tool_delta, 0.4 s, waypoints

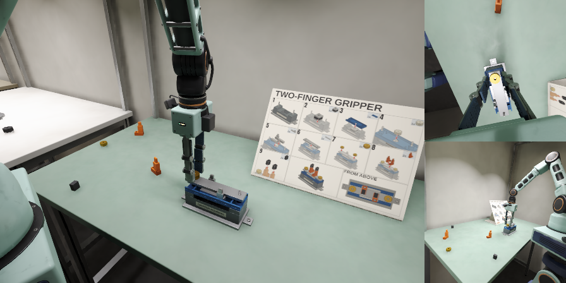R -42 351 496, 0 100 0, 43 0 90, 36. Base. Camera 460, 1 47 88, 100 -1 0

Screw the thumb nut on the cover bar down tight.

R500500500500500500480
